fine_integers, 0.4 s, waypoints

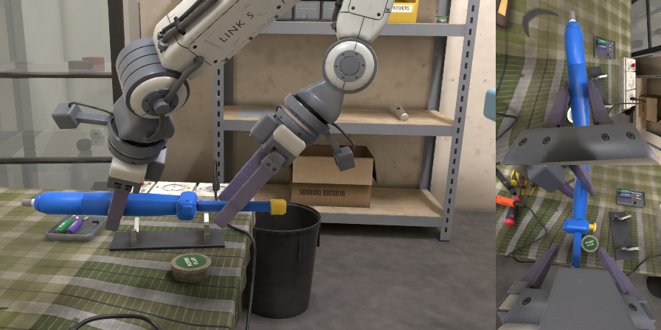R 769 -47 544, 63 3 -77, 6 -100 0, 80. L 921 -42 533, 36 -49 -79, 6 -84 54, 31. Camera 696 609 780, 6 -96 -26, -100 -7 1
76935,-4730,54391,-29392,-815,-10536,8000,92073,-4187,53313,25356,2117,4579,3081

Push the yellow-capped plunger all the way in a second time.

67115,-5268,54675,-29275,-879,-10594,3619,92069,-4183,53345,25357,2125,4574,2101
